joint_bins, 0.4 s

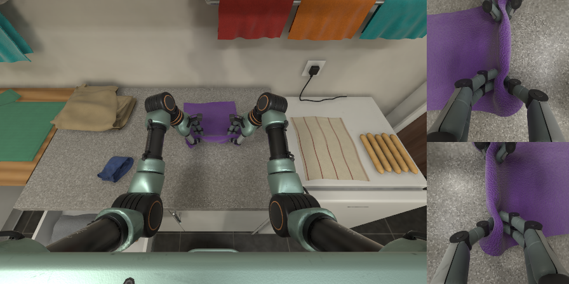R joints 25 -8 79 19 -95 3, 576 -76 193, 12 45 -89, 99 1 14, 5, tips 0 -12 146, 12 8 147, -12 11 147. L joints 25 -10 79 16 -94 5, 577 58 194, 12 -45 -89, -99 0 -14, 8, tips 0 15 146, 12 -8 148, -12 -12 147. Torso joints 840. Base. Head 0 56. Camera 126 0 829, 55 0 -83, 0 -100 0

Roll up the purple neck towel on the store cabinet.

116 129 160 138 125 129 0 128 128 128 128 128 128 128 128 128 116 130 161 140 123 122 0 128 128 128 128 128 128 128 128 128 128 128 128 128 128 128
